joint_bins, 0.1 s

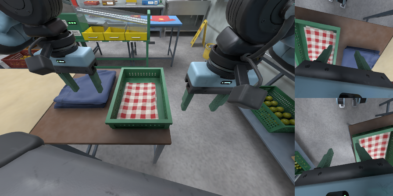R joints 137 29 -80 116 -70 100 -101, 396 -87 219, 0 -1 -100, -19 98 -1, 70. L joints 139 59 -80 125 112 -105 80, 390 257 221, 0 1 -100, -17 98 1, 70. Torso joints 346. Base. Camera 210 17 442, 63 14 -77, 22 -98 0

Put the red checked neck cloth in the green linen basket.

done
